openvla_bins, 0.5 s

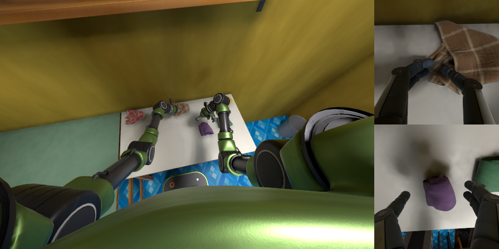R 130 -25 919, 0 46 89, 98 -17 9, 108, tips 0 -63 146, 12 62 147, -12 62 147. L -117 -106 1040, -6 4 100, 100 -7 6, 19, tips 0 16 145, 12 -16 147, -12 -23 147. Base. Head -11 63. Camera 901, 0 -45 -89

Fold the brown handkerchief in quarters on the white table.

128 128 128 128 128 128 218 128 128 128 128 128 128 128 128 128 133 128 129 128 128 128 0 128 122 128 128 135 128 128 125 128 128 128 128 128 128
